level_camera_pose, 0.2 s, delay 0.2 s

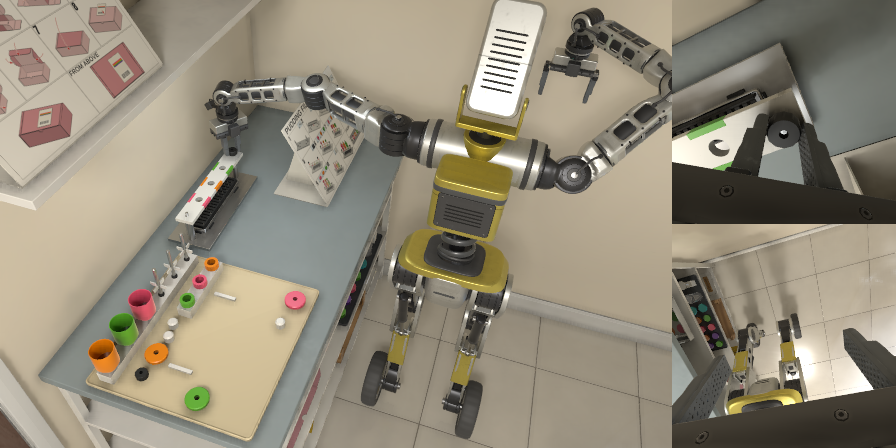R 654 834 1391, 0 100 0, 94 0 -34, 110. L -317 1123 1493, 0 100 0, 81 0 58, 31. Base. Camera 1250, 1 70 72, 100 -2 0
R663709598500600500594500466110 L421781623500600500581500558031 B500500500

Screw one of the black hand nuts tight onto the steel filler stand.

R664709598 L421780623500600500596500473000
